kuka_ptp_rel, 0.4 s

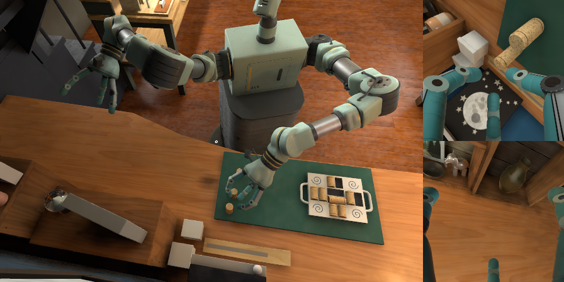R joints 133 18 55 129 50 136 104, 202 -617 267, 69 -53 -49, -61 -79 -2, 142, tips 0 -82 147, 71 41 147, -71 41 147. L joints 112 4 -105 91 -108 38 -146, 546 -213 105, 38 -66 -64, -37 53 -76, 37, tips 0 27 147, 23 -13 146, -23 -13 147. Torso joints 237. Base. Camera 754 -289 849, -50 3 -87, 16 99 -5

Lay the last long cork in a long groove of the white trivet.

L: PTP_REL {A1 0.00, A2 0.01, A3 -0.03, A4 0.03, A5 0.02, A6 -0.04, A7 -0.45}
